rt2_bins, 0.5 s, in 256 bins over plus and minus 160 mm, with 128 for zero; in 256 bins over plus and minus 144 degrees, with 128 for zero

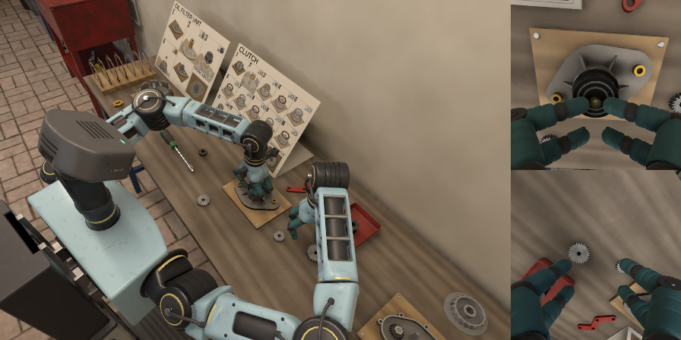R 396 -318 140, 0 0 -100, -55 84 0, 55, tips 18 -36 131, 19 35 131, -19 35 131, -19 -35 131. L 441 -87 66, 0 0 -100, -14 -99 0, 12, tips 19 14 109, 19 -14 109, -19 -14 108, -19 14 109. Base. Camera -21 -451 850, 51 40 -76, 66 -75 5

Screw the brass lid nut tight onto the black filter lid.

0 128 128 128 128 128 128 130 128 128 128 128 128 128 128 128 128 128 128 128 137 116 128 128 128 185 228 128 128 128 128 128 128 128 128 128 128 128 128 128 128 128
